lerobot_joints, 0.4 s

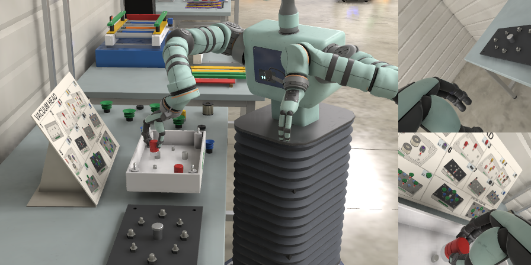R joints 110 18 -101 53 -136 128 -89, 596 -73 126, 0 -1 -100, 11 -99 1, 19, tips 13 25 104, 19 57 105, 5 56 105. L joints 68 79 -38 128 109 -128 131, 472 290 218, 0 0 -100, -88 -48 0, 35, tips 13 -15 104, 20 -63 105, 5 -63 105. Torso joints 214. Base. Camera 1602 1037 750, -68 -63 -37, -68 73 0
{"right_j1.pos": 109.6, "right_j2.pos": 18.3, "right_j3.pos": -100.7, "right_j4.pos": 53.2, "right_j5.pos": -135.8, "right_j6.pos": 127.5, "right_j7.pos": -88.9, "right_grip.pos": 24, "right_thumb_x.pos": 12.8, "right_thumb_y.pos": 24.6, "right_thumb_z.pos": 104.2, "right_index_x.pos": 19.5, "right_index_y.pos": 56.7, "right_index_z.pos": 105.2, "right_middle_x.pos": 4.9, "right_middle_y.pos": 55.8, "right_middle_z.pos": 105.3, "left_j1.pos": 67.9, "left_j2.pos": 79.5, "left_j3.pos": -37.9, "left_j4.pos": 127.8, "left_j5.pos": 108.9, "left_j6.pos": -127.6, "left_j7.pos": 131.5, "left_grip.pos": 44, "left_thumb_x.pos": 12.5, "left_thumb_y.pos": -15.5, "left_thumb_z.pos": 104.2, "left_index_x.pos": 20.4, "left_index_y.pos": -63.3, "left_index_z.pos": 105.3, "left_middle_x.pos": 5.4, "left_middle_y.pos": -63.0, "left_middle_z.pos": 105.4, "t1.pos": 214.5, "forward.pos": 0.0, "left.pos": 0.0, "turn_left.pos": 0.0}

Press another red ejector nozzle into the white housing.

{"right_j1.pos": 109.7, "right_j2.pos": 18.7, "right_j3.pos": -100.7, "right_j4.pos": 53.7, "right_j5.pos": -135.8, "right_j6.pos": 127.5, "right_j7.pos": -88.8, "right_grip.pos": 5, "right_thumb_x.pos": 13.8, "right_thumb_y.pos": 34.0, "right_thumb_z.pos": 101.7, "right_index_x.pos": 18.5, "right_index_y.pos": 50.2, "right_index_z.pos": 103.7, "right_middle_x.pos": 4.9, "right_middle_y.pos": 51.4, "right_middle_z.pos": 103.8, "left_j1.pos": 67.9, "left_j2.pos": 79.5, "left_j3.pos": -37.9, "left_j4.pos": 127.8, "left_j5.pos": 108.9, "left_j6.pos": -127.6, "left_j7.pos": 131.5, "left_grip.pos": 44, "left_thumb_x.pos": 12.6, "left_thumb_y.pos": -15.5, "left_thumb_z.pos": 104.2, "left_index_x.pos": 20.4, "left_index_y.pos": -63.3, "left_index_z.pos": 105.3, "left_middle_x.pos": 5.3, "left_middle_y.pos": -63.5, "left_middle_z.pos": 104.7, "t1.pos": 214.5, "forward.pos": 0.1, "left.pos": 0.0, "turn_left.pos": 0.0}
